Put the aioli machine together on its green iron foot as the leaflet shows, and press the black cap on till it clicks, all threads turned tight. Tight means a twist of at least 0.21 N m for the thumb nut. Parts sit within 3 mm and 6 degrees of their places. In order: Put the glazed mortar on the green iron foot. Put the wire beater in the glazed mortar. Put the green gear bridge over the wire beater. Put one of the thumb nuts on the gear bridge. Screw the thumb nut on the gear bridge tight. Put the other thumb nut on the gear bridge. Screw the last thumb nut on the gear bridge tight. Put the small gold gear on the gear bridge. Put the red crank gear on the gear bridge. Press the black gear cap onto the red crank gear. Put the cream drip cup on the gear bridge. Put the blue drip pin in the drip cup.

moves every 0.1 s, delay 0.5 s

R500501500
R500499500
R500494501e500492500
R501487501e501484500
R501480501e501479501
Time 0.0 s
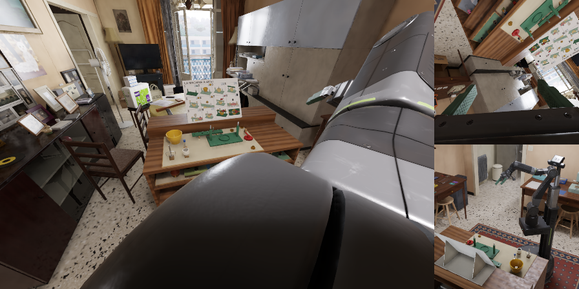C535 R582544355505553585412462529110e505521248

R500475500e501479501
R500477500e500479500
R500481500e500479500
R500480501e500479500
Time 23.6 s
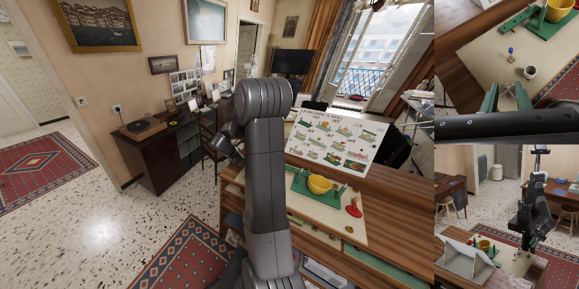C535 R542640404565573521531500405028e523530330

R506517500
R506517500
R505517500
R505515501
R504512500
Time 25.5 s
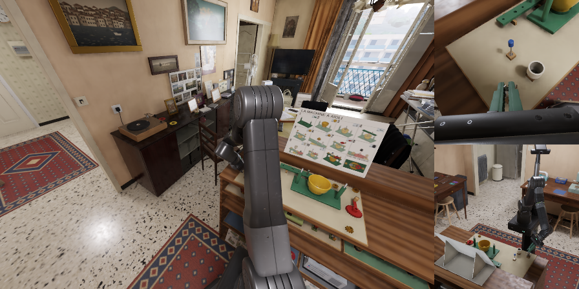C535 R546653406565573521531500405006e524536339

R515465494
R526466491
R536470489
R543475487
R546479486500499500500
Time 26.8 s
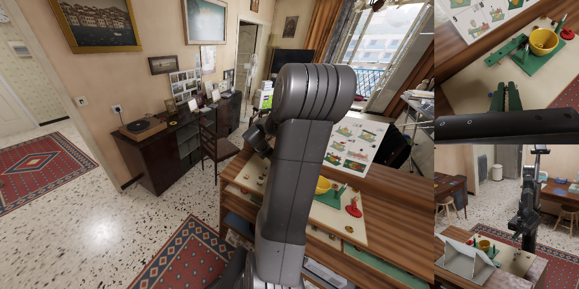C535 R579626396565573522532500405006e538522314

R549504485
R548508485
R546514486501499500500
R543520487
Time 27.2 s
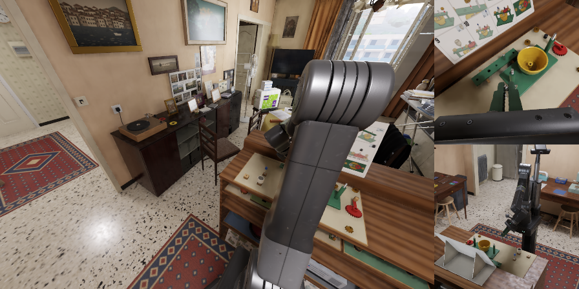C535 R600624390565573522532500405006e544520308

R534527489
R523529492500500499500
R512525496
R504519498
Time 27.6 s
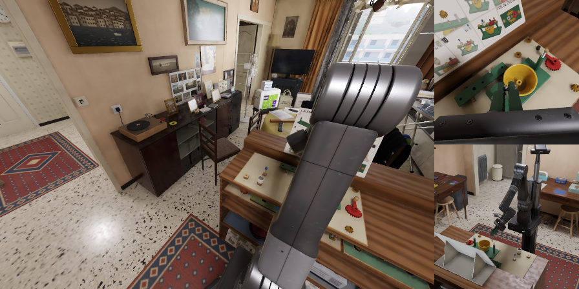C535 R621626383564573522532500405006e552521307

R500511499
hold
hold
hold
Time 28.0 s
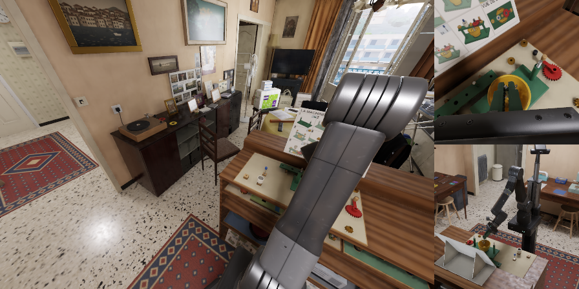C535 R634637379564573523533500406006e562525311

hold
hold
R498500500
hold
hold
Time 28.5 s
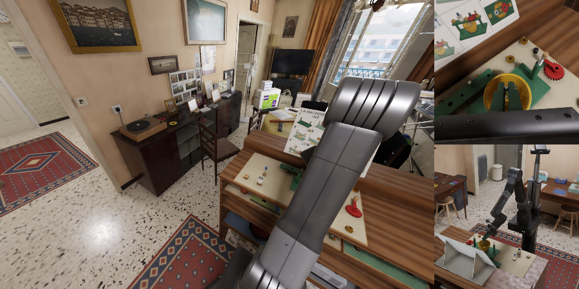C535 R635641379565573523533500406006e565527314

hold
R499502499
R499504499
R499506500
R500507500
R500506499
R499505499
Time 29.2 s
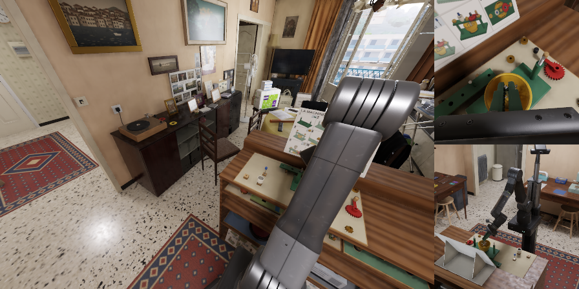C535 R635641379565573523533500406006e565527314

R499506499
R499507499
R499506499
R499506499
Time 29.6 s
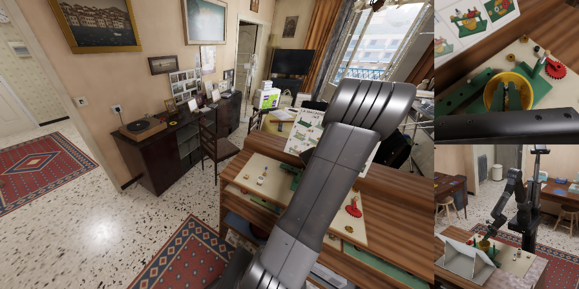C535 R635643379565573523533500406006e566528315

R500505499
hold
hold
R499501499
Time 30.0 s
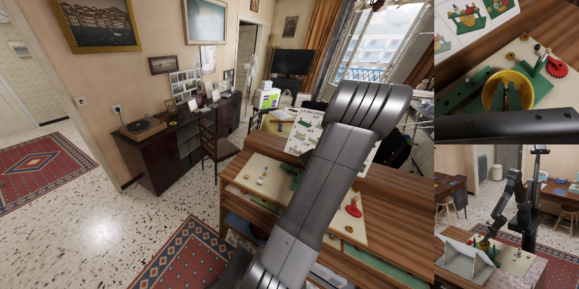C535 R635646379565573523533500406006e567529316

hold
hold
hold
hold
hold
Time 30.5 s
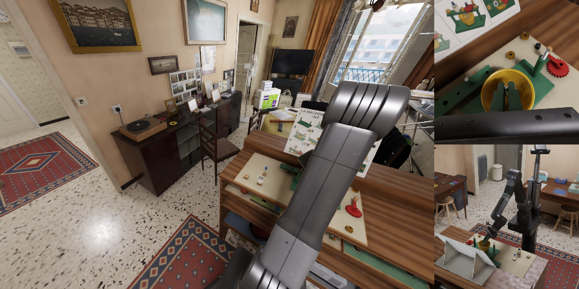C535 R635647379565573523533500406006e567529317

hold
hold
R499501499500500500511
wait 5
R496492498
R493483497
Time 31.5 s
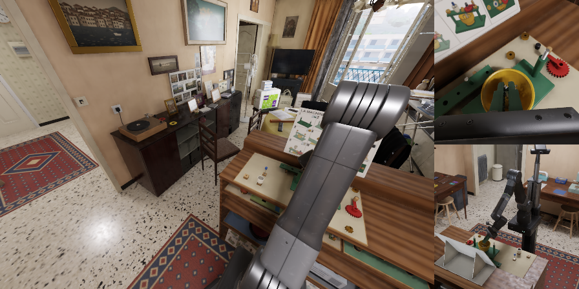C535 R635647379565573523533500406007e567529317

R490474497500503500500
R490470500500507500500
R494478512500511499500
R498490524500515499500
R500503531500518499500
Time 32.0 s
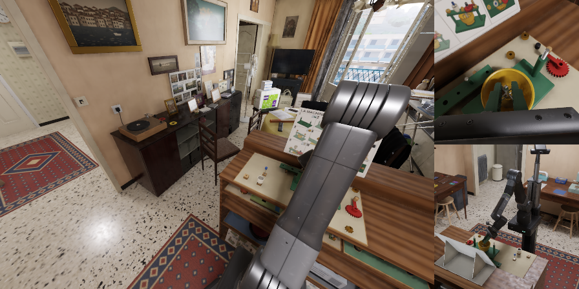C535 R634645379565573523533500406017e566529316

R501510531500518499513
R502515529500518499500
R502517526500518499500
R501520525500518498500
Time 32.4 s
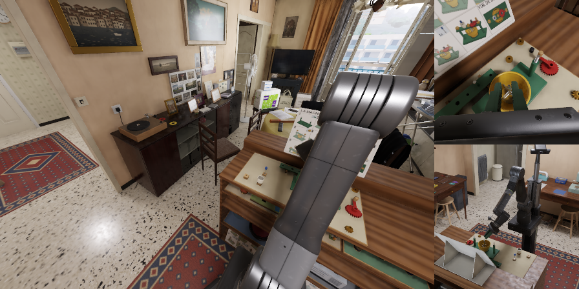C535 R631634381567572517524500403017e561525313

R501522524500517498500
R501522520500516499500
R501521515500514499500
R501518508500510499500
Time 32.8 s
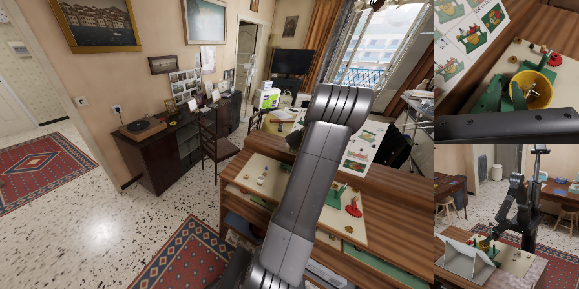C535 R632637394570572498498500400017e564534329

R500513503500507499500
R499507500
hold
hold
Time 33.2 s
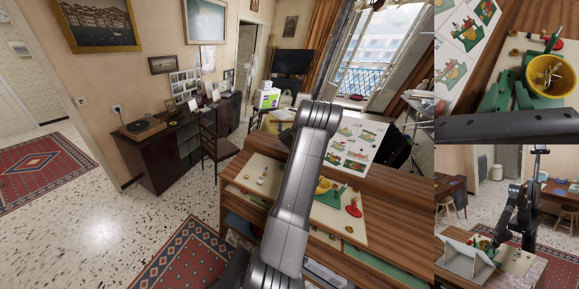C535 R632646404568570480472500404030e568548345

R500500499
hold
hold
R501500499
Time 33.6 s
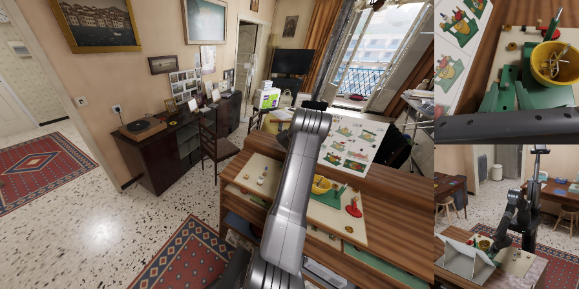C535 R632652406566570472461500408030e569556351

hold
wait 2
R503507497
R506514496
R507517496
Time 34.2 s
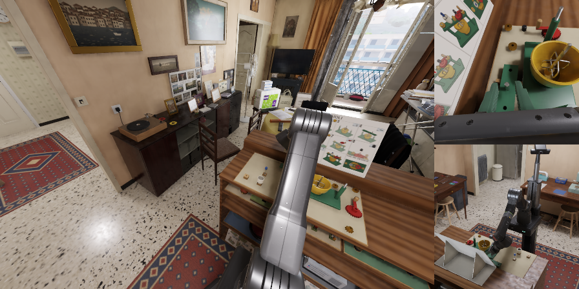C535 R633652406566570472461500408030e570556351

R506516496
R506515496
R505513497
R503508498
hold
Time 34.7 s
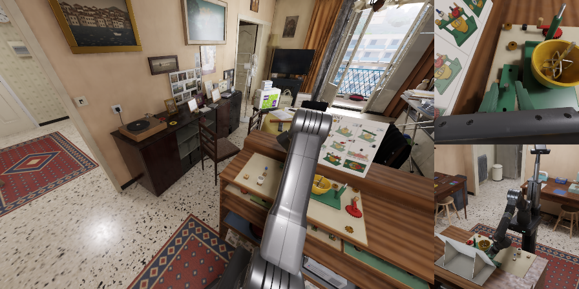C535 R634655406566570472462500408030e571557351

hold
R499500499500500501470
hold
hold
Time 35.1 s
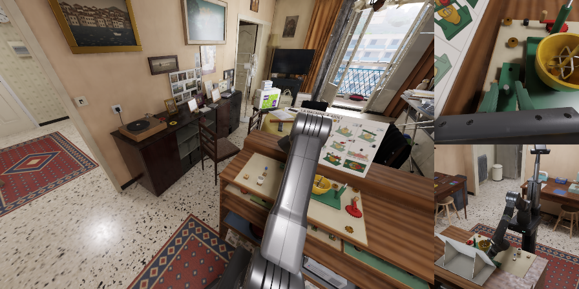C535 R637661405566570472461500408030e573560353

hold
hold
hold
hold
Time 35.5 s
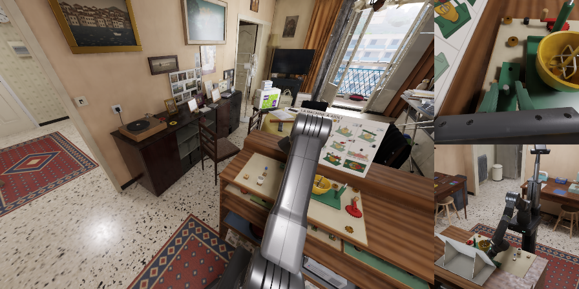C535 R637662405566570472461500408030e573561353

hold
hold
hold
hold
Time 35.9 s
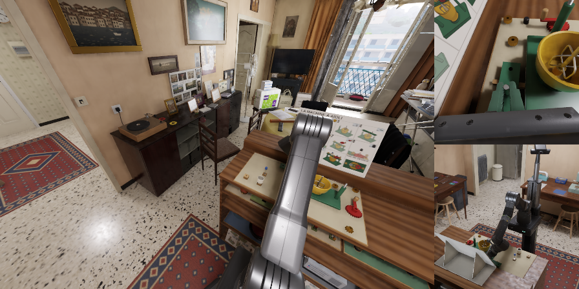C535 R637662405566570472461500408009e574561353

hold
R499493498
R500483498
R500471497
R501463493501500500500
R502459487
R504458480
R506461472500499500500
R507467466
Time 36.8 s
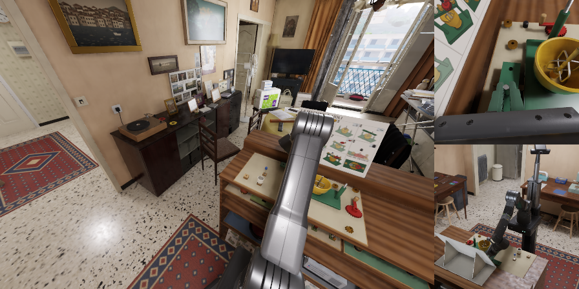C535 R637657404566570472462499408009e573559351

R508475460
R509483457500500500500
R508493459
R507500465
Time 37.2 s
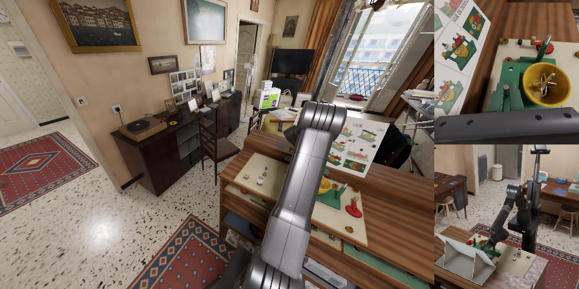C535 R638639398566570473462500407009e570548343

R505506474
R502508484500500500500
R500505492
hold
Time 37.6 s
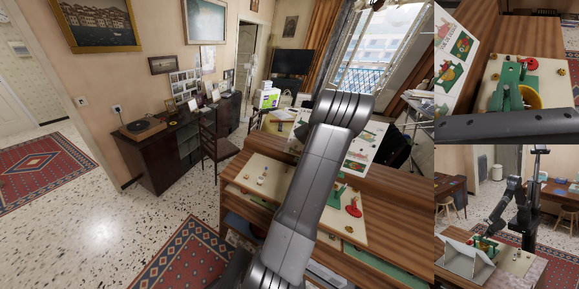C535 R642630381566570474463500407009e568536329

hold
hold
R500501500
R500504500500499500500
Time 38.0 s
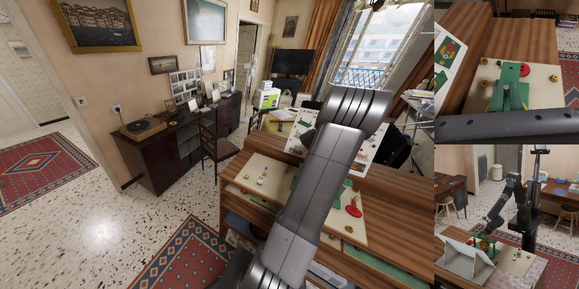C535 R644632372566570474463500407009e568533323

R500505500
R499505500
R499505500
R499506499
R499505499
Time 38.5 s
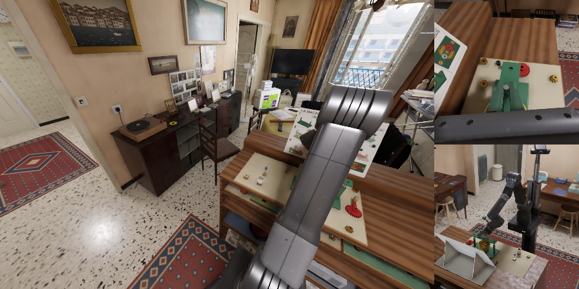C535 R644633372567570474463500407009e568533323

R499505499
R499505500
R499506500
R499505499
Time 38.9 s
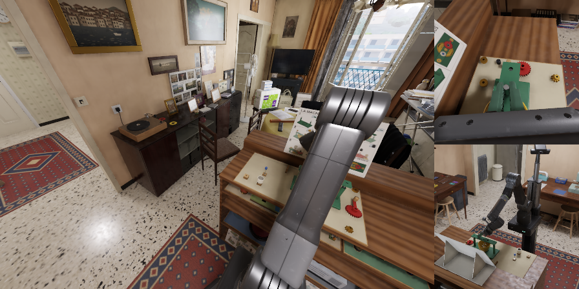C535 R644635372567570474464500407009e569534324

R499505499
R499505499
R500507499
R500500500500500500500
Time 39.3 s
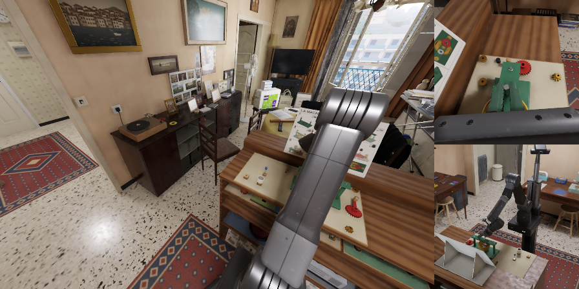C535 R644637372567570474464500407009e570535325

R499499499
hold
hold
hold
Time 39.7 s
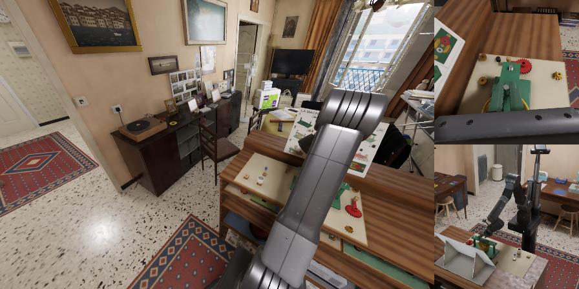C535 R644638372566570475464501407009e571535326

hold
R499499499
R499497499
R499495499
